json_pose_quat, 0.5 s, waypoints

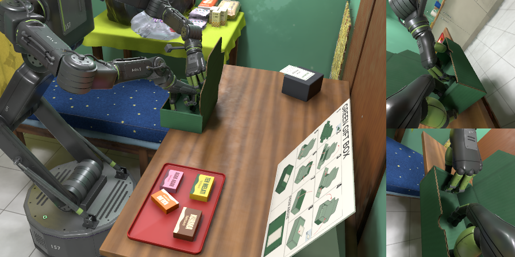R 507 -38 818, 13 -8 -99, 63 78 2, 54, tips 15 14 124, 23 83 126, 7 82 125, -10 40 66, -21 39 59. L 525 90 834, 37 -10 -92, -9 99 -14, 5, tips 15 -36 124, 24 -56 125, 6 -57 124, -10 -43 55, -22 -42 50. Base. Camera 872 -1246 1615, -22 79 -57, 96 28 2
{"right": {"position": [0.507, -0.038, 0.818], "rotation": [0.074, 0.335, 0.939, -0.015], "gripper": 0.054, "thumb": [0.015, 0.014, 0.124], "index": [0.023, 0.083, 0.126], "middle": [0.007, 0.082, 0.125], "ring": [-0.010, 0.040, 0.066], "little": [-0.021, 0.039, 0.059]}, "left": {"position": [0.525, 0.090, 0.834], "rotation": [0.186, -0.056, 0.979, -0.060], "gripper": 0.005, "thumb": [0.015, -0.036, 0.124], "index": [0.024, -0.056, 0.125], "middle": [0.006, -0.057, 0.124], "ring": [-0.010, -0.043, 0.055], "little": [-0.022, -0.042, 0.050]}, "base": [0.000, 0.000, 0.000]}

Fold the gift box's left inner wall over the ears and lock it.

{"right": {"position": [0.502, -0.042, 0.799], "rotation": [0.067, 0.333, 0.940, -0.024], "gripper": 0.062, "thumb": [0.018, 0.006, 0.124], "index": [0.025, 0.085, 0.126], "middle": [0.006, 0.082, 0.125], "ring": [-0.010, 0.041, 0.065], "little": [-0.022, 0.040, 0.059]}, "left": {"position": [0.521, 0.093, 0.822], "rotation": [0.185, -0.053, 0.980, -0.042], "gripper": 0.001, "thumb": [0.017, -0.048, 0.120], "index": [0.023, -0.053, 0.123], "middle": [0.006, -0.052, 0.122], "ring": [-0.010, -0.043, 0.056], "little": [-0.021, -0.042, 0.050]}}
